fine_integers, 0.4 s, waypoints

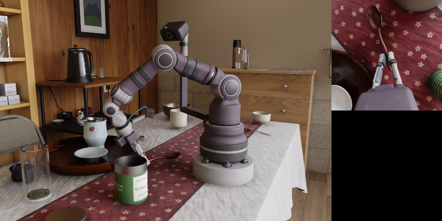R 217 -76 39, -48 -14 -87, -28 96 0, 8. Camera 380 727 339, -27 -94 -19, -96 28 0
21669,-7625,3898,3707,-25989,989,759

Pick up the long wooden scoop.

22553,-4828,10904,6821,-26074,280,48
